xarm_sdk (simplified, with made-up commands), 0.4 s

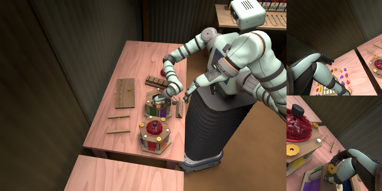R 438 -16 1023, 0 0 -100, 93 -36 0, 35, tips 13 15 105, 21 63 105, 6 63 105. L 421 344 1529, 0 0 -100, -100 0 0, 81, tips 13 10 103, 18 -89 104, 3 -90 105. Base. Camera 684 683 1987, -13 -64 -76, -97 24 -3
right.set_servo_cartesian([438.1, -15.7, 1023.4, -179.9, 0.2, 68.9])
right.set_gripper_position(374)
right.move_thumb(13.0, 14.9, 104.7)
right.move_index(20.5, 63.3, 105.4)
right.move_middle(5.8, 62.6, 104.9)
left.set_servo_cartesian([420.8, 344.5, 1528.6, -179.8, -0.1, -90.0])
left.set_gripper_position(850)
left.move_thumb(12.7, 10.3, 103.3)
left.move_index(17.8, -89.0, 104.3)
left.move_middle(3.5, -89.5, 105.2)
base.move(0.0, 0.0, 0.0)

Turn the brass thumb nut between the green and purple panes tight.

right.set_servo_cartesian([439.3, -16.9, 1023.5, -179.5, -0.2, 116.2])
right.set_gripper_position(366)
right.move_thumb(12.9, 15.0, 104.7)
right.move_index(20.5, 63.9, 104.6)
right.move_middle(5.7, 62.1, 104.8)
left.set_servo_cartesian([421.0, 343.2, 1528.9, -179.9, -0.1, -90.0])
base.move(-0.1, -0.1, 0.0)
